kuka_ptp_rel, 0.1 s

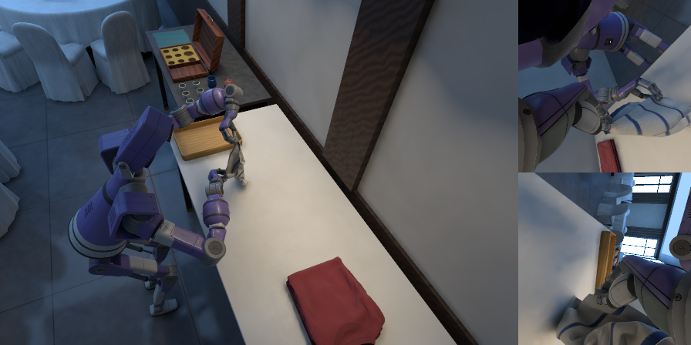R joints 91 39 -76 119 54 -32 -54, 495 71 108, 76 38 -53, -44 90 0, 0, tips 16 39 125, 21 51 126, 3 50 126, -13 47 122. L joints 124 25 -55 56 125 -110 -124, 557 79 335, 28 -59 -75, 94 35 7, 0, tips 14 -43 124, 22 -50 125, 9 -54 126, -13 -47 121. Torso joints 380. Base. Camera 198 -1021 1416, 27 61 -75, 93 -37 4

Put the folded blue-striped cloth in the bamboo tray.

R: PTP_REL {A1 0.33, A2 -0.45, A3 0.61, A4 0.66, A5 -0.20, A6 -2.17, A7 2.10}
L: PTP_REL {A1 -0.30, A2 0.74, A3 0.26, A4 1.16, A5 -0.24, A6 1.36, A7 1.22}
